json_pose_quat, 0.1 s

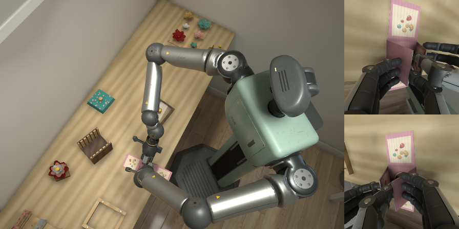R 451 -127 69, 25 26 -93, -64 -68 -36, 7, tips 0 -19 147, 23 6 146, 0 6 145, -23 6 145. L 465 -67 69, -24 -26 -94, -64 -69 35, 7, tips 0 15 146, 23 -9 145, 0 -9 145, -23 -10 145. Base. Camera 628 201 1494, -25 -33 -91, -92 38 12
{"right": {"position": [0.451, -0.127, 0.069], "rotation": [0.172, -0.912, 0.365, -0.071], "gripper": 0.007, "thumb": [0.000, -0.019, 0.147], "index": [0.023, 0.006, 0.146], "middle": [0.000, 0.006, 0.145], "ring": [-0.023, 0.006, 0.145]}, "left": {"position": [0.465, -0.067, 0.069], "rotation": [0.166, 0.916, -0.360, -0.064], "gripper": 0.007, "thumb": [0.000, 0.015, 0.146], "index": [0.023, -0.009, 0.145], "middle": [0.000, -0.009, 0.145], "ring": [-0.023, -0.010, 0.145]}, "base": [0.000, 0.000, 0.000]}

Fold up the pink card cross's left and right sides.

{"right": {"position": [0.451, -0.127, 0.066], "rotation": [0.179, -0.911, 0.364, -0.072], "gripper": 0.000, "thumb": [0.000, -0.005, 0.141], "index": [0.023, 0.003, 0.145], "ring": [-0.023, 0.003, 0.144]}, "left": {"position": [0.463, -0.069, 0.066], "rotation": [0.176, 0.914, -0.360, -0.069], "gripper": 0.000, "thumb": [0.000, 0.003, 0.141], "index": [0.023, -0.007, 0.145], "middle": [0.000, -0.007, 0.145], "ring": [-0.023, -0.007, 0.145]}}
